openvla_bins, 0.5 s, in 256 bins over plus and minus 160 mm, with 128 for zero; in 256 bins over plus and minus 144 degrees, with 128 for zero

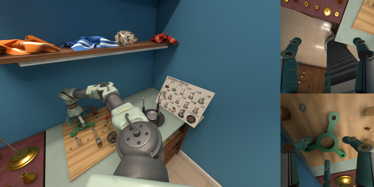R -444 212 722, 0 85 53, -16 53 -84, 92, tips 0 -54 147, 46 27 147, -47 27 147. L -421 269 146, 0 85 53, 10 -53 84, 142, tips 0 82 147, 71 -41 147, -71 -41 147. Base. Head -84 32. Camera 632, 0 -85 -53

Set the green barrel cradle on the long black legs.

128 142 136 128 128 128 165 128 128 128 128 128 128 128 128 128 128 128 128 128 128 128 255 128 128 128 128 128 128 128 128 128 128 128 128 128 128
